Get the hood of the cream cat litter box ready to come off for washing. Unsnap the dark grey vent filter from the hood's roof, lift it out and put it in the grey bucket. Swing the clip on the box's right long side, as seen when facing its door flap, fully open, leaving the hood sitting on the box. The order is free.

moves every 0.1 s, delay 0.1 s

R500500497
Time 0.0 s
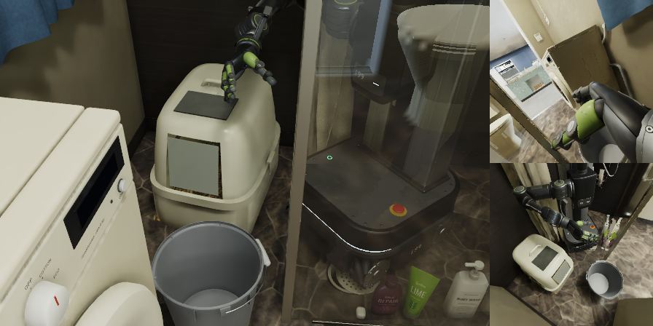C540 R502645493547531417413498450083t516498613i525600610m507602614r489602610l471598591e536632612

R500499498
R500494498e505495503
R500488498e505488502
R501482497e504482502
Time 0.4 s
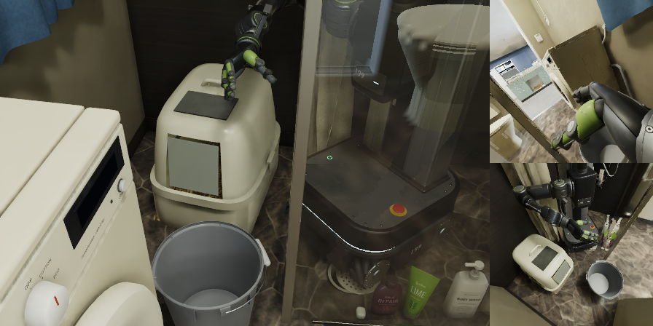C540 R502644493547531417413498450083t516498613i525600610m507602614r489602610l471598591e536631612

R500477497e505479502
R500473497e505478502
R500477498e505481502
R500482498e505483503
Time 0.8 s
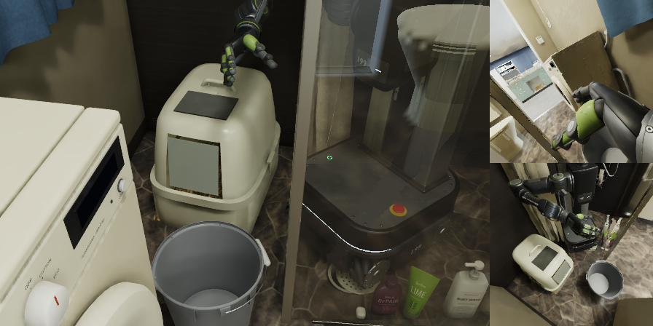C540 R502633493547531417413498450083t516498613i525600610m507602614r489602610l471598591e536622612

R500482497e505482502
R501482497e505482502
R501484497e505485503
R500484497e505485503
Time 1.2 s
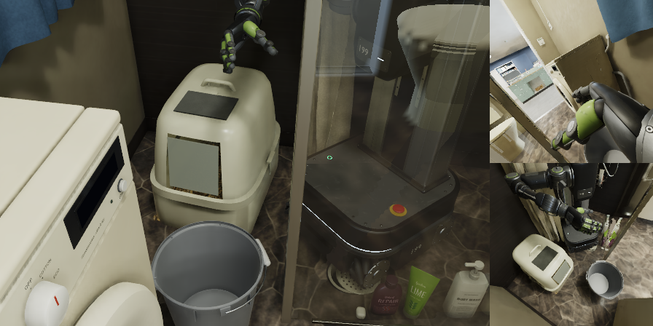C540 R502625493547531417413498450083t516498613i525600610m507602614r489602610l471598591e536614612

R500485497e504485503
R500483497e505482503
R500478497e505479503
R500477497e506477503
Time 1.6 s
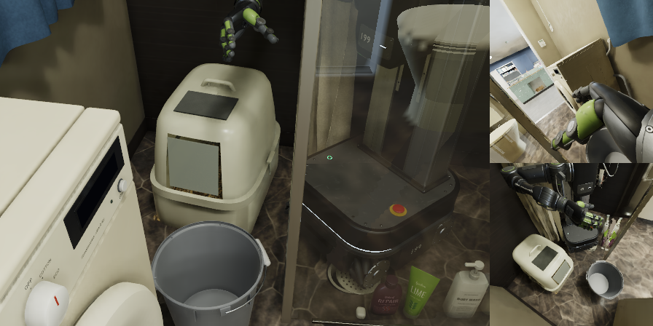C540 R502618493547531417413498450083t516498613i525600610m507602614r489602610l471598591e536607612

R500477498e506478503
R501479498e506479503
R500478497e506479503
R500481497e505480503
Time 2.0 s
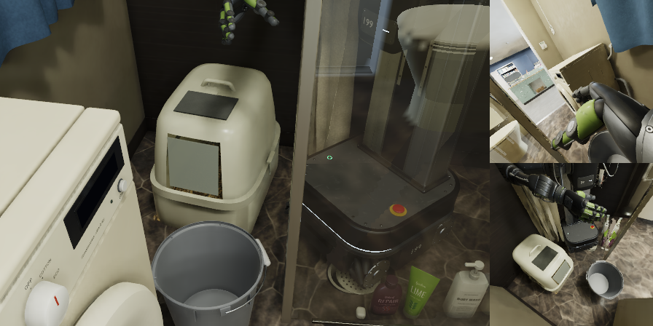C540 R502608493547531417413498450083t516498613i525600610m507602614r489602610l471598591e536597612

R500486497e505481503
R500492497e506488503
hold
hold
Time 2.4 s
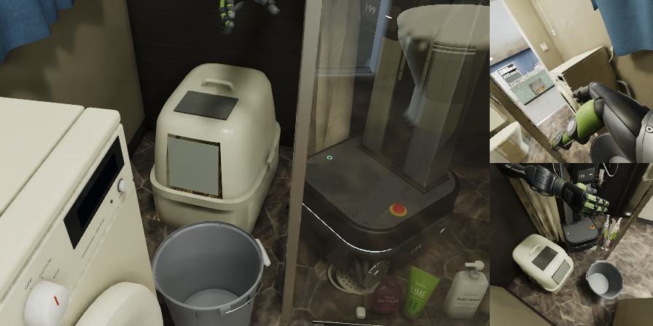C540 R502603493547531417413498450083t516498613i525600610m507602614r489602610l471598591e535589612

hold
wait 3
Ri499500500m500496500r500499500
Ri496500500m499478497r499485503l500496502
Ri494500499m499456482r498458495l501474506
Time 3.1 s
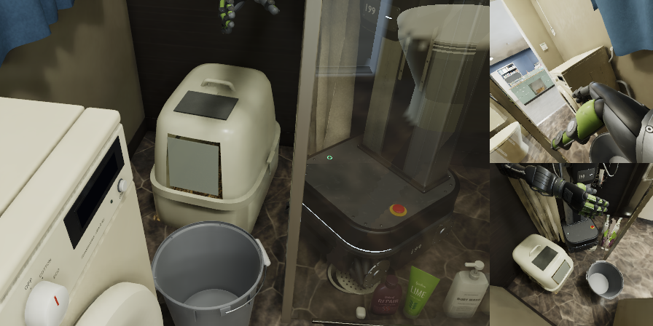C540 R502603493547531417413498450083t516498613i525600610m507601614r489601610l471598591e535590612

Ri494500499m500454461r499446472l503452492
Ri495500499m500471462r500462453l503452471
Rm501491474r500486461l502472463
Ri499500500m501498493r501500479
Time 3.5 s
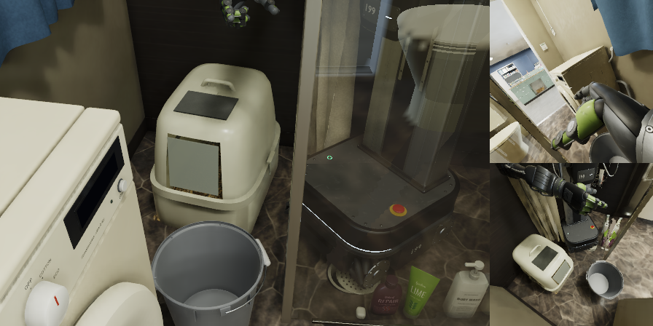C540 R502603493547531417413498450060t516498613i518600609m506550577r487545576l474545577e535590612

Rm500500496l501500491
Rm500500498r501500497l500501497
Rl500501498
hold
R499501496l500500499
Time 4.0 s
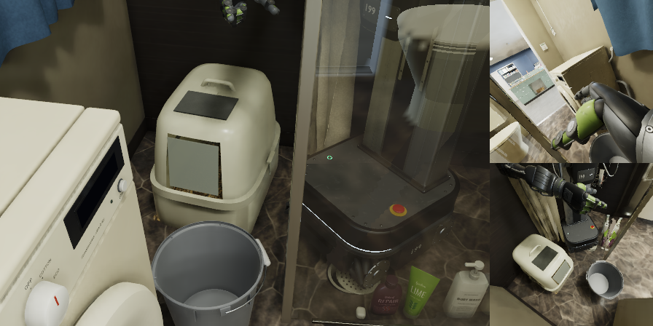C540 R502603493547531417413498450060t516498613i517600609m506550571r488546564l474544559e535590612

R498503494499501499500
R496506492498503498500
R494509491497504497500
R492511490497504497500
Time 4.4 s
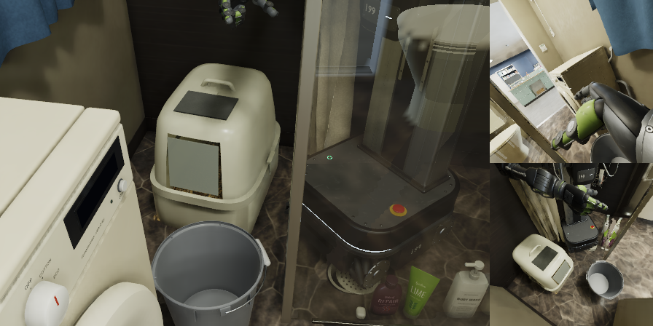C540 R501604492546529416412498452060t516498613i517600609m506550571r488546564l474544558e534590611

R491514489497505497500
R491518488498506497500
R491522488499506498500
R490526489500507498500
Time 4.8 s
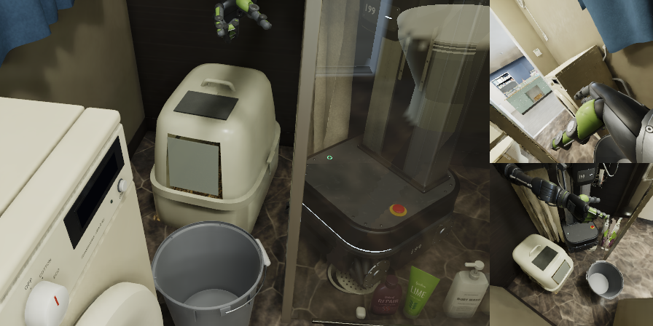C540 R497609489542523412410500457060t516498613i517600609m506550571r488546564l474544558e530591608

R490531490501509498500
R490537493502509499500
R490542497504509500500
R490545501507510501500e493502494
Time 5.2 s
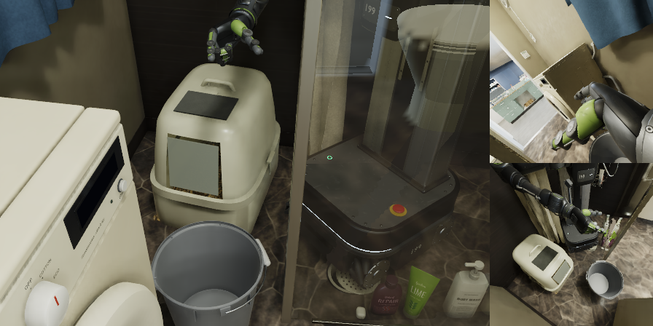C540 R492623485531523408405503469060t516498613i517600609m506550571r488546564l474544558e524593604

R490546507509511503500e493501495
R489546513510510505500
R488545519512510507500
R486544525513510509500
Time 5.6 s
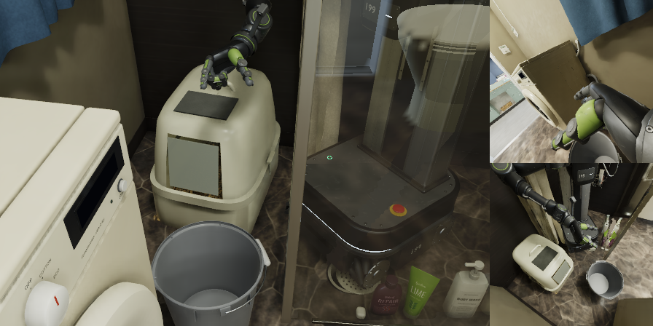C540 R487643488516534407401501483060t516498613i517600609m506550571r488546564l474544558e519594600

R484539532514510511500
R482534537514509512500
R481527541514508513500e512500513
R480521544515508513500e518501516
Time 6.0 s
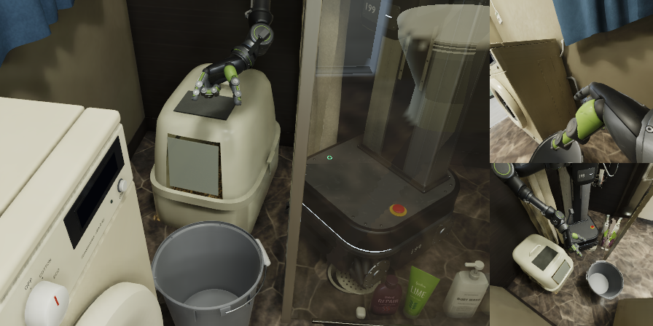C540 R480660502497553415401488496060t516498613i517600609m506550571r488546564l474544558e520595600

R480514545514507514500e524504519
R480509545513507514500
R481503541512506513500
R483500537511505512500
